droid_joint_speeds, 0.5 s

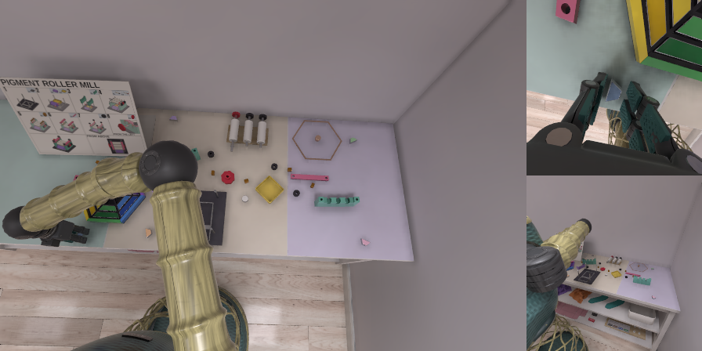R joints 96 -21 66 97 -87 -64 109, 390 397 27, 0 -1 -100, 12 -99 1, 32. Torso joints 686. Base. Camera 364 -211 1000, 36 2 -93, 18 -98 5

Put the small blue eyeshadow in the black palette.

[-0.01, 0.00, 0.00, 0.00, 0.00, 0.00, 0.02, 0.89, 0.000, 0.000, 0.000, 0.000]
